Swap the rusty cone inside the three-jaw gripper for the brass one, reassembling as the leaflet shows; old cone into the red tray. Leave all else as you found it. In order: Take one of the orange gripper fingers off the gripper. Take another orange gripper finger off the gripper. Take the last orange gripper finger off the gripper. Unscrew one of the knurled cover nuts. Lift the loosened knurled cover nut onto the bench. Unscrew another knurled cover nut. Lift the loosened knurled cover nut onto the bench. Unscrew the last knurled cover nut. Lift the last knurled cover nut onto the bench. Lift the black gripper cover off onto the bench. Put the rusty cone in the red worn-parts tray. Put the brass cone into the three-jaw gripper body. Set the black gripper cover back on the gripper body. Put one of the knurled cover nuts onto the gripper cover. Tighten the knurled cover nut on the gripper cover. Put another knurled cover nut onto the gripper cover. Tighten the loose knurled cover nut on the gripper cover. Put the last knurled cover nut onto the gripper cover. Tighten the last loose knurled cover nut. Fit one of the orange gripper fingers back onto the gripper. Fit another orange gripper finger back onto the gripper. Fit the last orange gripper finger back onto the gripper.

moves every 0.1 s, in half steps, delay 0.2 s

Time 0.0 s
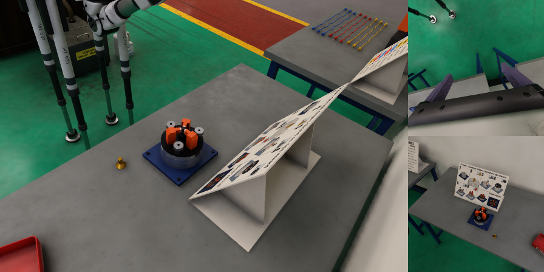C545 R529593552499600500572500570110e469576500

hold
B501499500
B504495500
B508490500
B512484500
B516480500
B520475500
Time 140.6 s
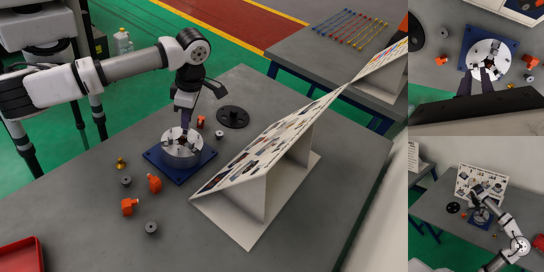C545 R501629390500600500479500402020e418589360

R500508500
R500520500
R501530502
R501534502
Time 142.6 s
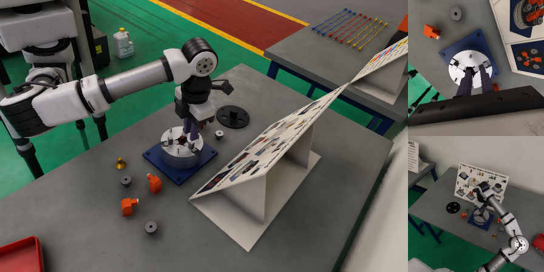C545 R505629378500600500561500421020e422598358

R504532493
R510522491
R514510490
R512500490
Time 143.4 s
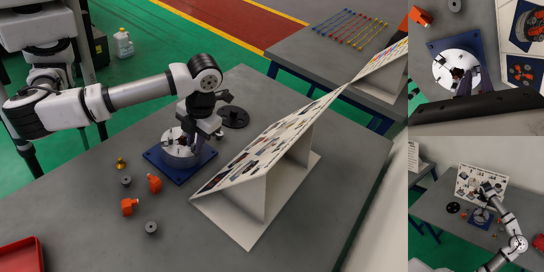C545 R508634374500600501574500433020e422599357

R471484508498450501500
R461492509500428500500
R454498513500416500500e457496489
R454500513500416500500e455494490
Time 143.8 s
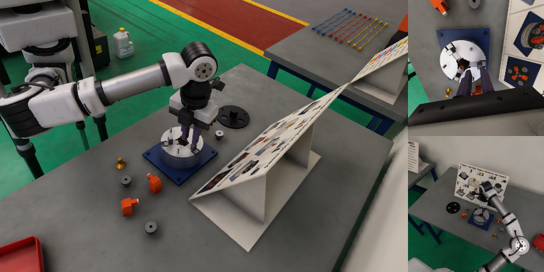C545 R504629375500600500589500455020e420598357

R454500513500420500500e460500491
R459504510501426502500e463496494
R471518508501448502500e472494498
R485528506501472502500e482508495
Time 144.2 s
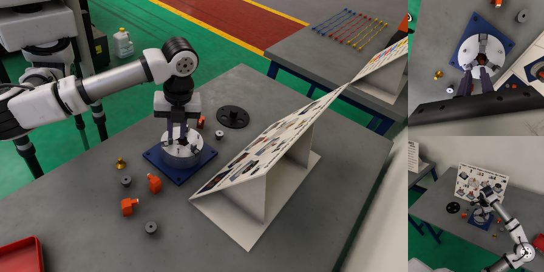C545 R494630378501600500599499512020e412598355

R489532499500490500500
R488524495500496500500
R486510496
R486502496
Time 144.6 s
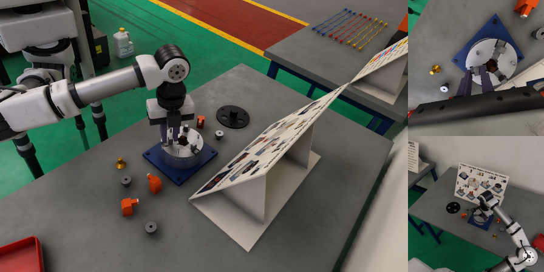C545 R491635378500600500595500531020e407599354

R493490498
R502480501
R509472504
R516470506500500500505
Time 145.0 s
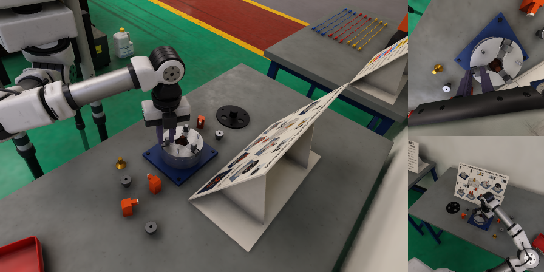C545 R488634378500600500595500531020e405600353

R530478510
R544490514
R546498514
R534498511
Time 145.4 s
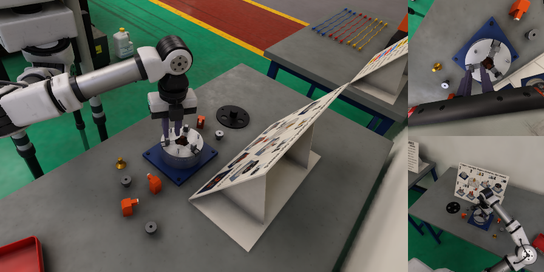C545 R493629379500600500595500531023e409597355

R519498507
hold
R502500499
hold
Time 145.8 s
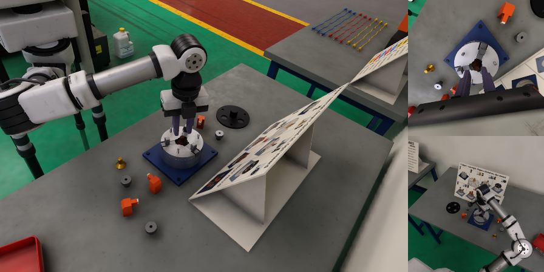C545 R499629381500600500595500531025e416596357

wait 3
R501508502
R502516501
R502528499
R500532500
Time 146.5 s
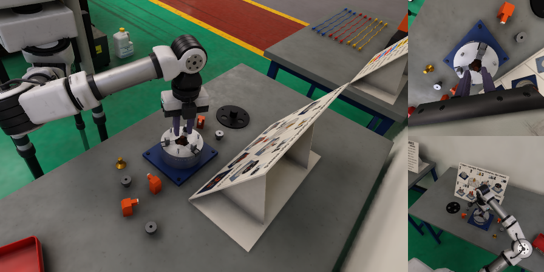C545 R499630382500600500595500531025e416596357

R500528500
R500518500
R500510500
hold
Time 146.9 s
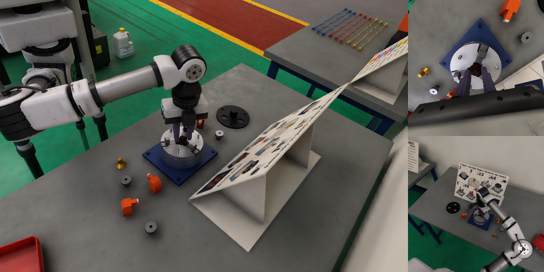C545 R500636381500600500595500531025e416599356

hold
R500500500500500500475
hold
hold
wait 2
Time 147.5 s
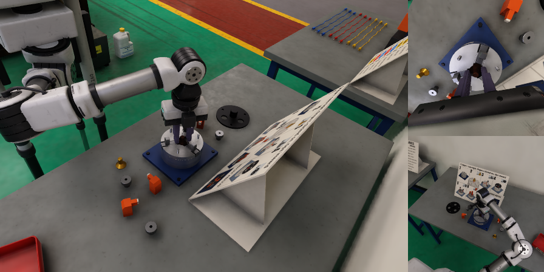C545 R500636381500600500595500531025e416600356

hold
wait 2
R500490500
R500480500
R500468500
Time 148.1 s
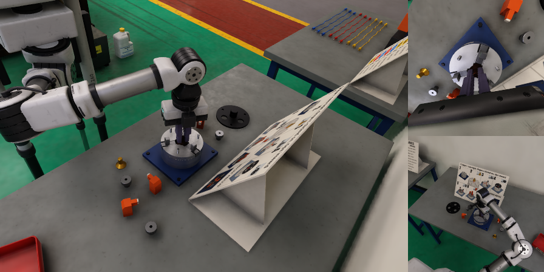C545 R500636381500600500595500531010e416600356

R500464500
R500466500
R500474500
R500486500
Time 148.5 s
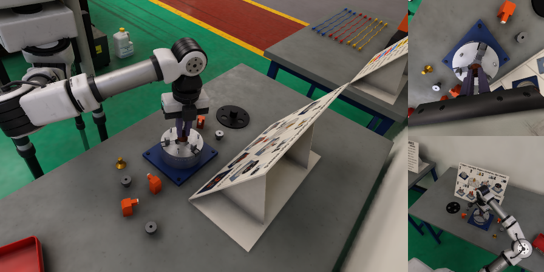C545 R500630381500600500595500531010e416597357

R500494500
hold
hold
R493494492
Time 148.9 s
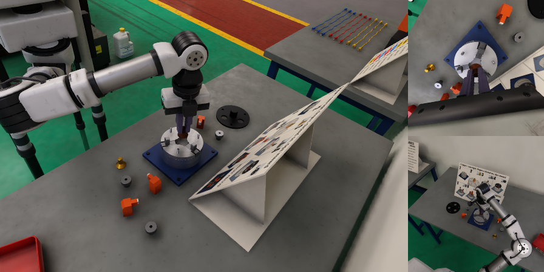C545 R500627381500600500595500531010e417595357

R484486482500502500500
R464488461500504500500
R444496441
R429504427500504500500
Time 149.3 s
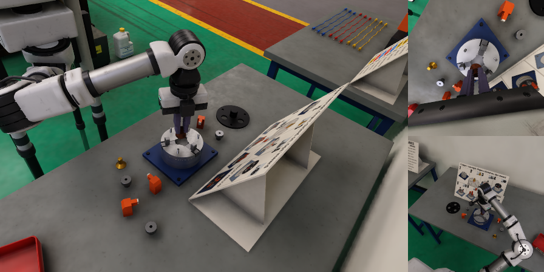C545 R497625379500600500595500531010e415595357

R425506422501504502500e417510486
R425508420501506502500e410490499
R423508420e412488505
R423508420498504501500
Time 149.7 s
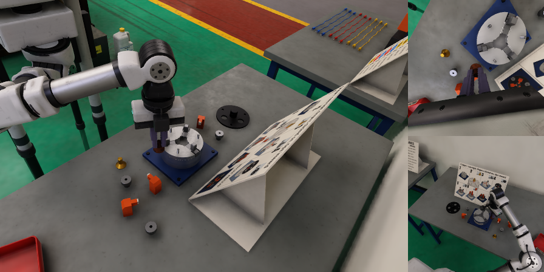C545 R483626364500600501596500528010e400597354

R423508420498504501500
R424510418500506500500
R424510418500506500500e432492516
R425510420501506502500e435484521
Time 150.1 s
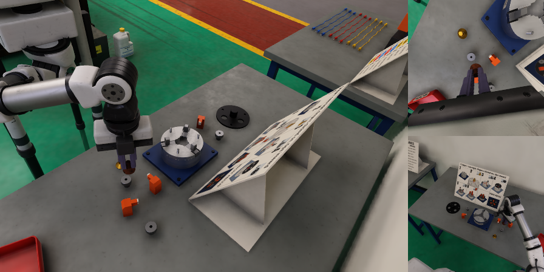C545 R467628347500600500597500525010e383598354

R423506420
R423508420500504500500
R424508418498506501500
R423508420498506501500
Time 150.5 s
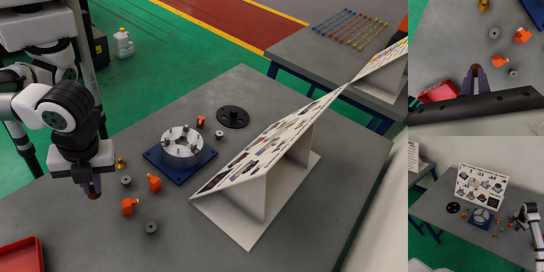C545 R451630331500600501598500522010e371597357

R423508420498504501500e469506509
R425510420500504500500e473486516
R424508418500504500500e481484514
R422508418498506501500
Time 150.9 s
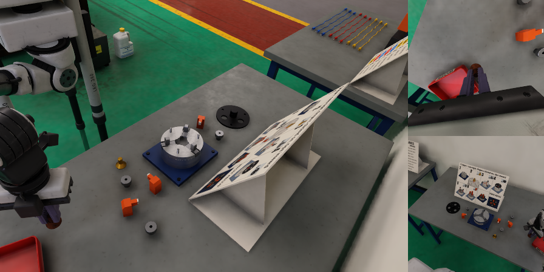C545 R435632314500600500598500518010e363600359

R425510422
R434510430499504502500
R443510439501504502500
R461512459
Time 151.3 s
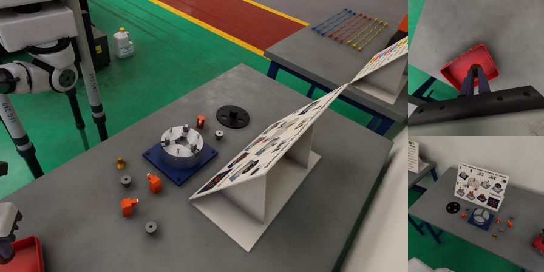C545 R419634298500600500599500515010e359599361

R479514477498502501500
R493510490
hold
hold
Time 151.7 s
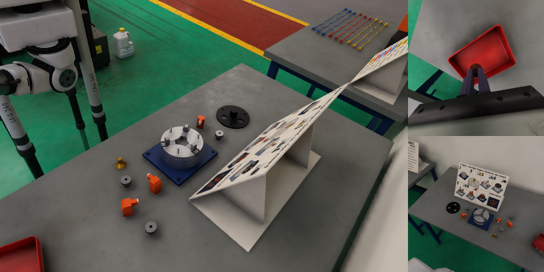C545 R412636290500600500599500513010e360601360

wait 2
R501508502
R501520502
R500536500
R499546498
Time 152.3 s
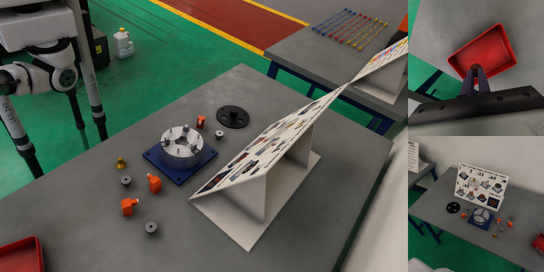C545 R412638290500600500599500513010e360602360

R499542498
R500530500
R501520502
R500514500500500500514
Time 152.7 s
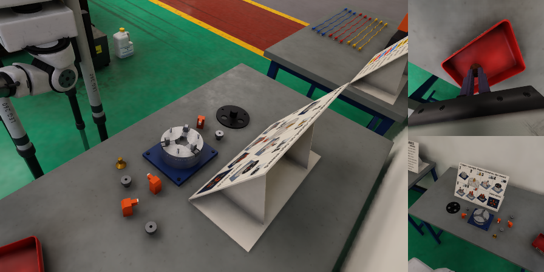C545 R412646290500600500599500513010e358606359

R500508500
hold
hold
hold
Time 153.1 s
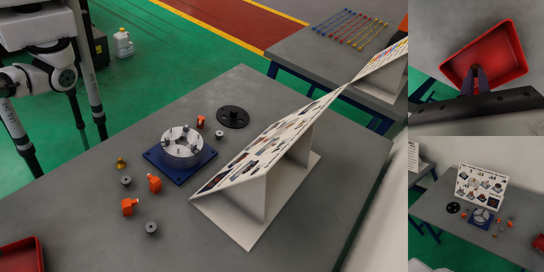C545 R412648290500600500599500513016e357607359

hold
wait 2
R500486500
R500470500
R503450503
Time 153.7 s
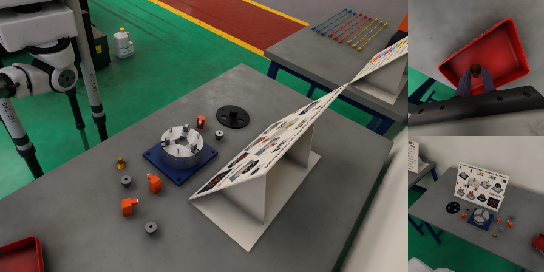C545 R412649290500600500599500513024e357607359

R508442512
R518456534
R531478556
R543494577
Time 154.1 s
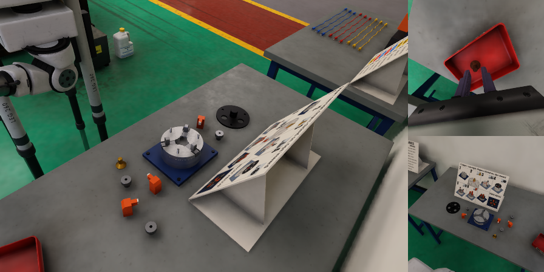C545 R413640291500600500599500513024e359603360

R553500589
R557502596
R557504598
R556502600
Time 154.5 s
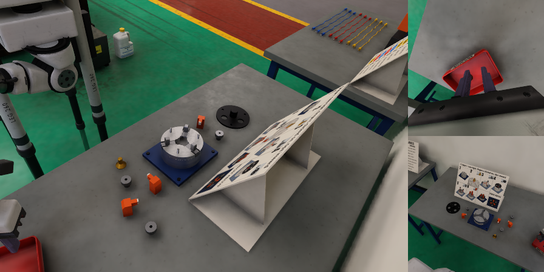C545 R420637303499600500599501513024e355601362

R556502600
R558502600501500498500e507486502
R557504598e513482501
R557504598e520480498
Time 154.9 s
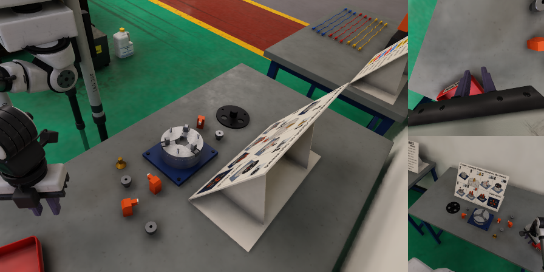C545 R433638326499600499599501513024e354599364

R558502600
R558502600
R557504596
R551506589
